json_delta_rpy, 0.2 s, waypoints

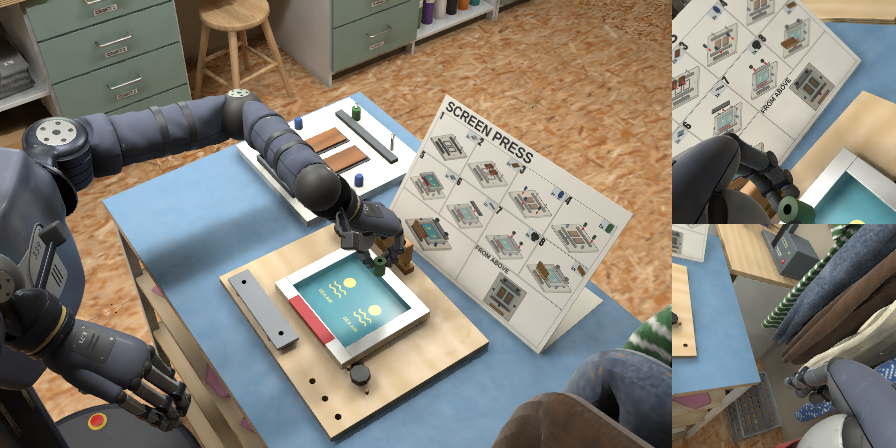R 362 -201 1199, 0 0 -100, 100 0 0, 96, tips 15 -12 123, 21 106 124, 4 106 125, -13 107 122, -28 104 102. L 614 228 990, 0 0 -100, -89 -46 0, 14, tips 15 -33 124, 23 -63 125, 6 -62 125, -10 -41 56, -22 -42 51. Base. Camera 659 -585 1933, -10 68 -72, 99 15 0

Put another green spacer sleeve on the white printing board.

{"right": {"position": {"x": 0.0, "y": -0.1, "z": 0.2}, "thumb": {"thumb_x": 0.0, "thumb_y": 0.1, "thumb_z": 0.0}}, "left": {"position": {"x": -9.8, "y": 51.1, "z": 10.8}, "rotation": {"roll": 0.0, "pitch": 0.3, "yaw": 0.0}, "grip": 0.00, "thumb": {"thumb_x": 1.4, "thumb_y": -8.0, "thumb_z": -2.3}, "index": {"index_x": -0.5, "index_y": 3.7, "index_z": -0.9}, "middle": {"middle_x": 0.0, "middle_y": 3.9, "middle_z": -1.3}, "ring": {"ring_x": 0.0, "ring_y": -2.0, "ring_z": -1.0}, "little": {"little_x": 0.5, "little_y": -0.1, "little_z": 0.3}}}
